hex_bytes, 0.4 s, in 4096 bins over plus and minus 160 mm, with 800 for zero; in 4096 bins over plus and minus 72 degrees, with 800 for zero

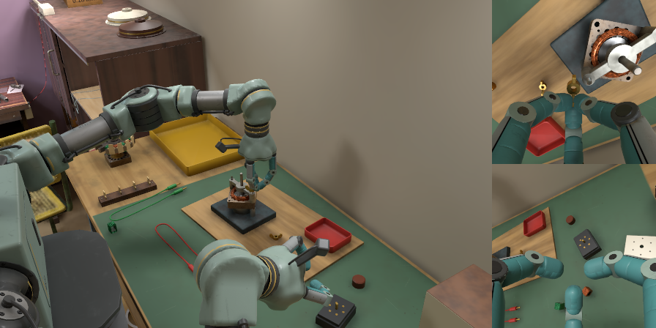R 83 576 593, 51 62 60, -6 72 -69, 24, tips 0 -20 133, 17 10 132, -17 10 132. L 8 665 1028, 0 100 0, -54 0 84, 0, tips 0 7 146, 8 -5 146, -4 -3 145. Base. Camera 804, -2 51 86, 100 4 0

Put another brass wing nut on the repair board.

800800800800800800D498008008008008008008008008009ED4CF9CC8037FF941FFF8008008008038107F67F27F7800800800800
